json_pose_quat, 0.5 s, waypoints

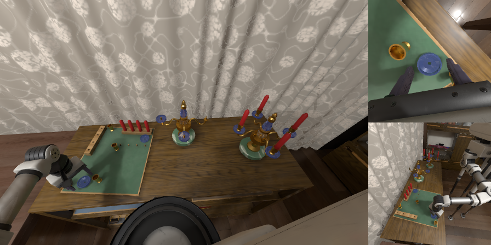R 599 359 823, -1 0 -100, -65 76 0, 71. Base. Camera 246 -23 1448, 66 -20 -73, -29 -96 0
{"arm": {"position": [0.599, 0.359, 0.823], "rotation": [0.003, 0.347, -0.938, 0.001], "gripper": 0.071}, "base": [0.000, 0.000, 0.000]}

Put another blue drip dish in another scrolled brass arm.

{"arm": {"position": [0.602, 0.360, 0.802], "rotation": [0.003, 0.346, -0.938, 0.000]}}
